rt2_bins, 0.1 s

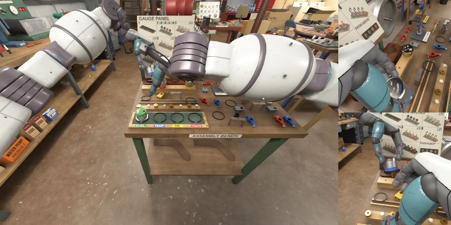R 712 63 185, 21 48 -85, 98 -15 16, 70, tips 21 13 153, 30 103 155, 6 103 155. L 896 104 194, -41 -22 -88, -68 72 14, 49, tips 21 -22 153, 31 -92 155, 6 -93 154. Base. Head 0 43. Camera 263 0 447, 73 0 -68, 0 -100 0

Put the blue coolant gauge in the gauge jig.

0 130 118 137 146 116 132 105 128 128 128 128 128 128 128 128 128 122 124 133 124 144 140 181 128 128 128 128 128 128 128 128 128 128 128 128 128 128
